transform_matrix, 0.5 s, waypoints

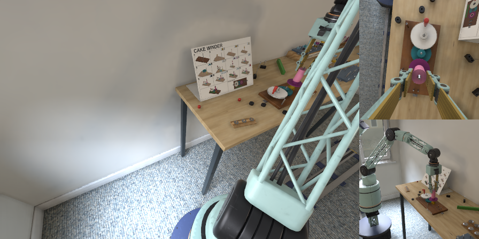R 449 -830 168, 0 0 -100, 100 -1 0, 39. Base. Camera 51 174 608, 61 -31 -73, -46 -89 0
matrix: 0.013 1.000 -0.003 0.449 1.000 -0.013 0.001 -0.830 0.001 -0.003 -1.000 0.168; gripper: 0.039
base: 0.000 0.000 0.000

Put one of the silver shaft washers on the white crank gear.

matrix: 0.013 1.000 -0.003 0.449 1.000 -0.013 0.000 -0.830 0.000 -0.003 -1.000 0.171; gripper: 0.051
